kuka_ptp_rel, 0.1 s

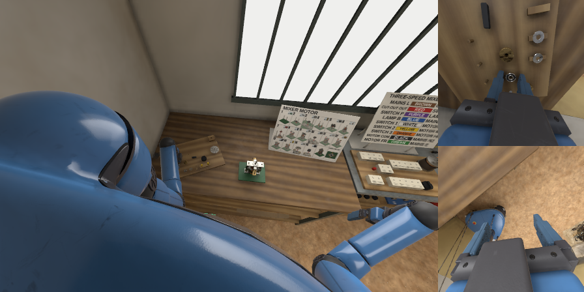R joints 31 15 99 0 -113 -31, 452 -441 202, 0 0 -100, 0 -100 0, 94. L joints 45 1 84 0 -85 -106, 333 471 27, 0 0 -100, -88 -48 0, 32. Torso joints 830. Base. Head 30 58. Camera 90 35 921, 46 27 -85, 50 -87 0

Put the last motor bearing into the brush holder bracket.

L: PTP_REL {A1 -0.01, A2 0.09, A3 -0.20, A4 -0.01, A5 0.05, A6 0.01}
L: GRIP(0.3)
